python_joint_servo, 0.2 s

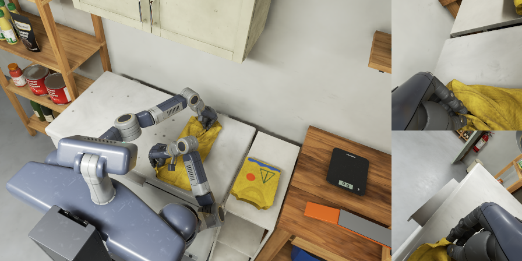R joints 11 44 -46 97 69 -92 -39, 389 57 42, -1 11 -99, -15 98 11, 0, tips 15 39 124, 23 52 126, 3 54 127, -13 47 121, -27 49 109. L joints -10 85 -67 17 79 -62 -25, 695 -52 45, -6 7 -100, -67 73 9, 0, tips 15 -38 125, 22 -50 126, 3 -46 125, -12 -47 121, -28 -49 110. Torso joints 509. Base. Camera -236 -373 1211, 59 24 -77, 44 -90 5
right.servo_j([0.196, 0.771, -0.806, 1.693, 1.200, -1.613, -0.685])
right.gripper.move(0.000)
right.move_thumb(0.015, 0.039, 0.124)
right.move_index(0.023, 0.052, 0.126)
right.move_middle(0.003, 0.054, 0.127)
right.move_ring(-0.013, 0.047, 0.121)
right.move_little(-0.027, 0.049, 0.109)
left.servo_j([-0.183, 1.489, -1.171, 0.290, 1.384, -1.090, -0.431])
left.gripper.move(0.000)
left.move_thumb(0.015, -0.038, 0.125)
left.move_index(0.022, -0.050, 0.126)
left.move_middle(0.003, -0.046, 0.125)
left.move_ring(-0.012, -0.047, 0.121)
left.move_little(-0.028, -0.049, 0.110)
torso.move(0.509)
base.move(0.000, 0.000, 0.000)

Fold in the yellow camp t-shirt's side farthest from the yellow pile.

right.servo_j([0.227, 0.733, -0.796, 1.719, 1.200, -1.600, -0.693])
right.move_thumb(0.019, 0.070, 0.109)
right.move_index(0.019, 0.035, 0.117)
right.move_middle(0.005, 0.042, 0.121)
left.move_thumb(0.019, -0.072, 0.109)
left.move_index(0.018, -0.030, 0.116)
left.move_middle(0.005, -0.038, 0.120)
